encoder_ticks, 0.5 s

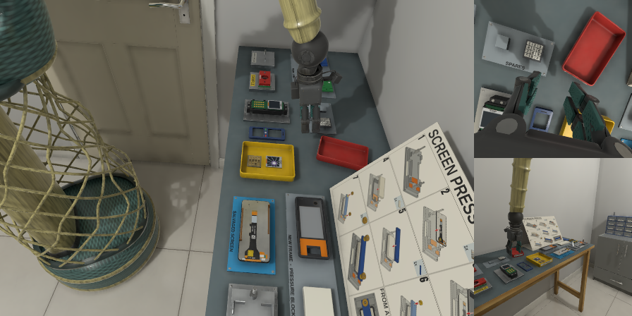R joints 117 4 -15 96 36 -13 -15, 784 -414 73, 18 -10 -98, -48 -88 0, 54. Torso joints 819. Base. Camera 304 -920 680, 28 58 -77, 91 -41 3
3380,2090,1874,3135,2457,1897,1879,54,819,0,0,2048

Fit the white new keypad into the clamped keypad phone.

3301,2029,1823,2971,2486,1784,1935,54,820,0,0,2048
